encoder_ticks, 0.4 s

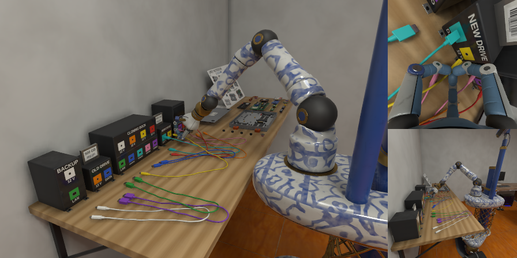R joints 46 49 31 104 12 -7 14, 653 -168 39, 68 -1 -73, 37 -85 36, 4, tips 0 -11 133, 8 4 131, -8 6 133. Torso joints 496. Base. Camera 42 841 494, 43 -83 -34, -89 -45 -4
2567,2602,2396,3232,2190,1969,2209,4,0,-11,133,8,4,131,-8,6,133,496,0,0,2048

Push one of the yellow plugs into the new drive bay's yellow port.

2576,2608,2407,3224,2188,1978,2211,2,0,-10,132,8,4,132,-6,4,132,496,0,0,2048
